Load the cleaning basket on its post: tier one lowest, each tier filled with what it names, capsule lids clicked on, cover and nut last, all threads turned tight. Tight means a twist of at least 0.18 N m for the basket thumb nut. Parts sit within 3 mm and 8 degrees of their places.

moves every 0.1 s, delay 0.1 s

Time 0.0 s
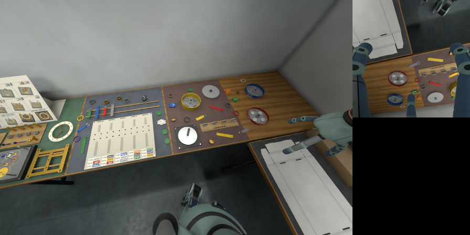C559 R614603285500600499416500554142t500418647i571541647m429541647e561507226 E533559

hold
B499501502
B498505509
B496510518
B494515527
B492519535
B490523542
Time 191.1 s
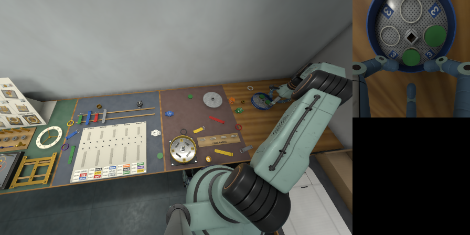C562 R666666367500600501573500568048t500468633i527516633m472517633e611571309 E494563

hold
hold
hold
B497500500
B487501500
B473501500
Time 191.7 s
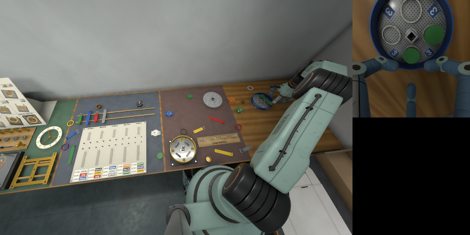C563 R666665367500600500573500568048t500468633i528516633m472516632e610570309 E494563

B460502500
B449502500
B442503499
B440503499
B441503500
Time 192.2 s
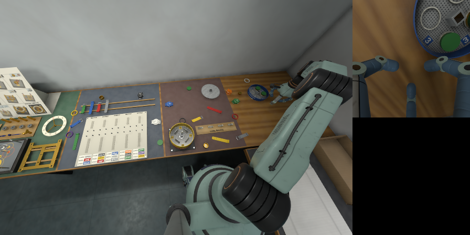C563 R666665367500600500573500568048t500468633i528516633m472516632e610570309 E494563

B444502500
B450502500
B461502500
B473502500
B487501500
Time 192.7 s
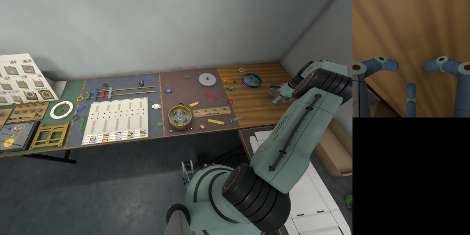C562 R666665368500600500573500568048t500468633i528516633m472516632e610570310 E494563

hold
hold
hold
hold
hold
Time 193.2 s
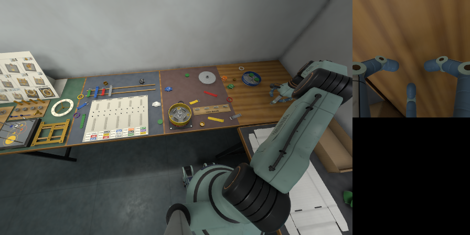C563 R666665367500600500573500568048t500468633i528516633m472516632e610570309 E494563

hold
hold
R494494499i499499500m501499500
R486488497t500501500i497498499m503498499
R470485495500501500500t500502500i498498500m502499500
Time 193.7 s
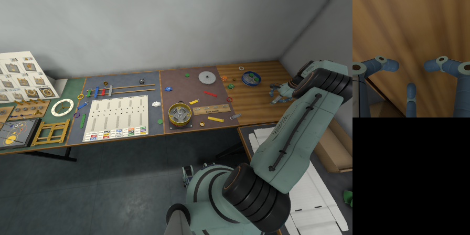C563 R665664367500600500573500568048t500468633i528516633m473516632e610568309 E494563

R456487493t500502499i498498499m502499499
R446487491500501500500i499500500m500500501
R442489490i497499499m502499499
R439490489499501501500t500502499i497498499m503498499
R439492489499502501500t500500501i501500501m500500501
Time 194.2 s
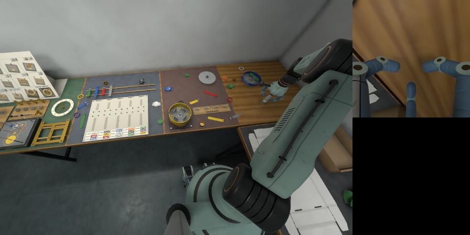C562 R641657363501600501574499567042t500470632i525514632m475515632e595546307 E494563

R440492489t500500501i502501501m499501501
R440492489500502501500
R439492489
R440492490499502501500
R440492490
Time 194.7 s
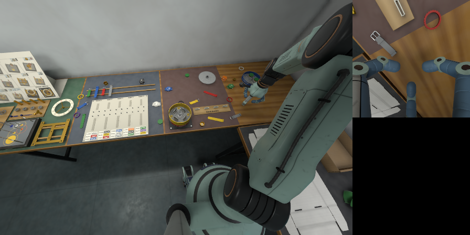C562 R608653356501600501576499564042t500471633i525514633m475515633e577530302 E494563

R440493490500502501500
R439492489500502501500
R440492489
R439492490500502501500
R439493490
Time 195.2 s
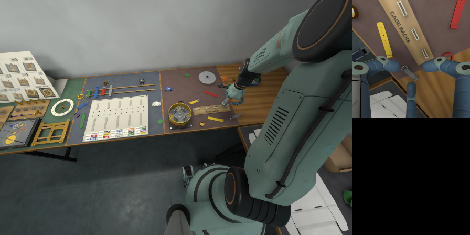C562 R575648350501600500578499562042t500471633i525515633m475515633e561520295 E494563

R440492490499502501500
R440492490499502501500
R439492490500502501500
R439493489
R439492489500502501500
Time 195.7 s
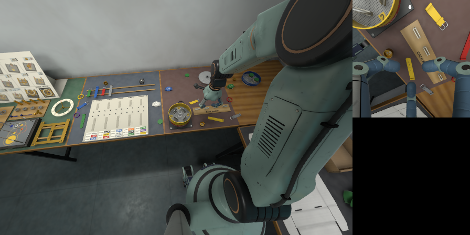C562 R543644344501600500581499559042t500471633i525515633m475515633e547515288 E494563

R439493489499502501500
R439496490
R438498490500501501500
R438500490500502501500
R440501490
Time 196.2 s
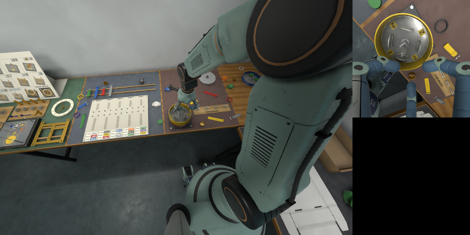C562 R510641338501600500582499557042t500471633i525515633m475515633e536515285 E494563

R446504491499501501500
R453508492499501501500
R458519493500501501500
R462528493500501501500
R469527495
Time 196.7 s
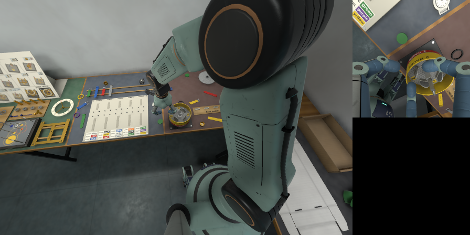C562 R482645333501600500584499555042t500471633i525515633m475515633e522521288 E494563

R477520496
R488510498
hold
R500501500
hold
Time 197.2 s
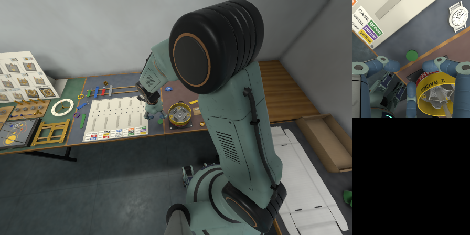C562 R471654331501600500584500554042t500471633i525515633m475515633e514527291 E494563

hold
hold
R505506499
R508515499
R506530499
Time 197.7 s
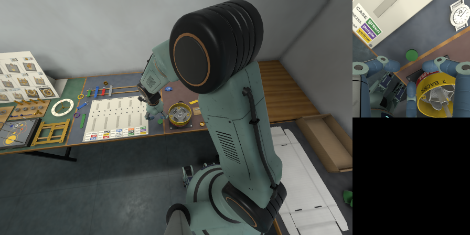C562 R473656331500600500584500554042t500471633i525515633m475515633e514528292 E494563

R502541500
R500541500
R500535500
R500524500
R500514500
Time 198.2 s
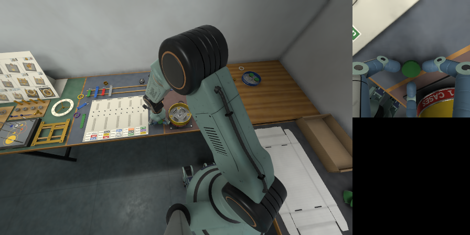C562 R474676331501600500584500554042t500471633i525515633m475515633e508538299 E494563

R500506500
Rt500505500i496498500m504498500
hold
hold
R501502499500500500500t500500501i499499501m501499501
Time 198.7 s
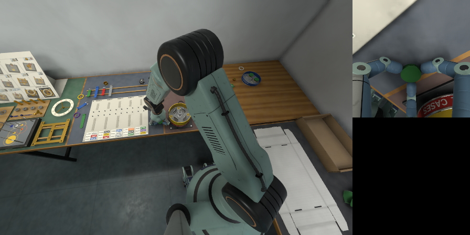C562 R474677331500600500584500554035t500475632i522513632m478513631e507540301 E494563

Rt500499500i498499500m502499500
Rt500500499i498498499m502498499
Rt500502499i497498499m503498499
R500502500t500502500
Rm502499500
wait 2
R500494500
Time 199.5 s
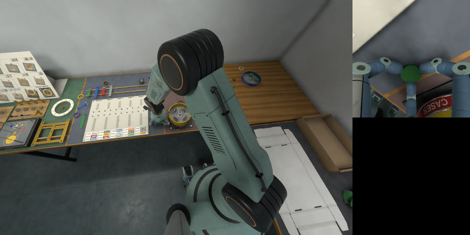C562 R474677331500600500584500554032t500476631i521512631m480512631e507540301 E494563

R500484500
R499468500
R500457499
R502455499m502498499
R506459499500501500500
